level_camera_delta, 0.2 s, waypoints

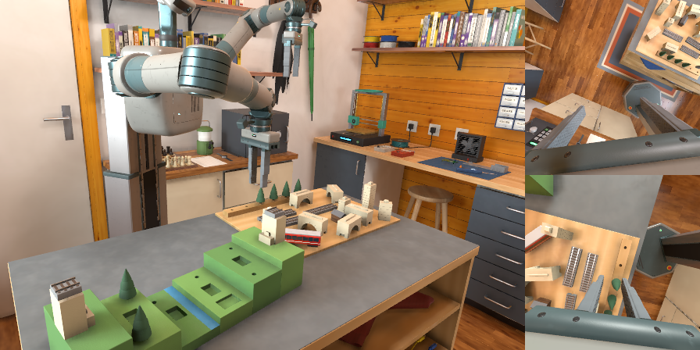R 0 360 1111, 0 100 0, -68 0 74, 41. L 124 36 1612, 0 100 0, -35 0 -94, 128. Base. Camera 470, 1 29 96, 100 -4 0

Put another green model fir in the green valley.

R511523527501500499500 L500500500500500500500 B500500500
